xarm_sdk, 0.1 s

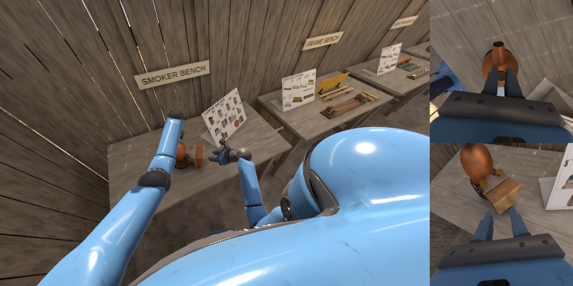R 512 -213 196, 64 43 -64, 56 -83 0, 39. L 664 -38 243, 16 20 -97, 77 -63 0, 19. Base. Head -25 52. Camera 97 -32 904, 56 -26 -79, -42 -91 0
right.set_servo_cartesian([512.3, -213.5, 196.2, -179.9, -50.2, 33.7])
right.set_gripper_position(350)
left.set_servo_cartesian([664.3, -37.8, 242.6, -180.0, -15.0, 50.8])
left.set_gripper_position(168)
base.move(0.0, 0.0, 0.0)
head.move(-25.1, 52.2)

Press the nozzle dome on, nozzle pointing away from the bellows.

right.set_servo_cartesian([512.9, -213.4, 195.7, -179.8, -50.2, 33.6])
left.set_servo_cartesian([664.9, -36.9, 231.8, -180.0, -15.0, 50.8])
left.set_gripper_position(3)
base.move(0.2, 0.0, 0.0)
